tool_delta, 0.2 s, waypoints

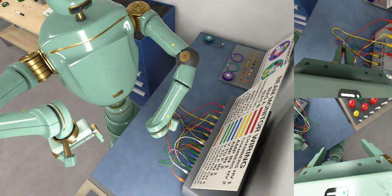R -273 588 215, 0 100 0, -83 0 -55, 110. L 30 855 457, 33 74 58, 87 -1 -49, 11. Base. Camera 993, -9 82 56, 99 11 0

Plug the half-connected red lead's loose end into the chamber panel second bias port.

R500500500 L502513496487500514489 B500500500
